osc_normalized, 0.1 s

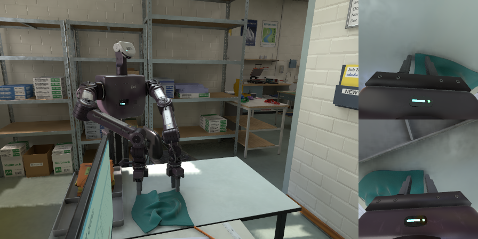R 543 -154 33, 6 -5 -100, -81 58 -8, 36. L 611 23 21, 5 0 -100, 99 -15 5, 36. Base. Camera 1467 -640 662, -76 60 -24, 62 78 2

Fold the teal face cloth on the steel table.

[-0.001, -0.003, -0.028, 0.012, 0.014, 0.000, 0.35, 0.008, -0.014, -0.008, 0.000, 0.010, -0.008, 0.35, 0.000, 0.000, 0.000]
